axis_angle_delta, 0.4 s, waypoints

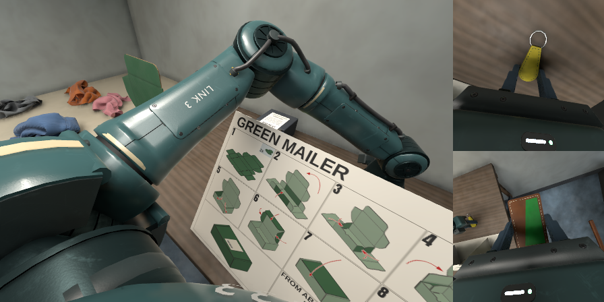R 393 -382 307, 45 -3 -89, -8 -100 0, 63. L 479 -5 13, -2 -2 -100, 23 -97 1, 37. Base. Head 42 40. Camera 93 57 446, 57 51 -64, 67 -74 0

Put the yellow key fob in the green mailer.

right position: 0.0 0.0 0.0; gripper: 6.1
left position: 0.5 0.0 2.0; gripper: 3.0
base: 0.0 0.0 0.0
head: -0.2 0.0
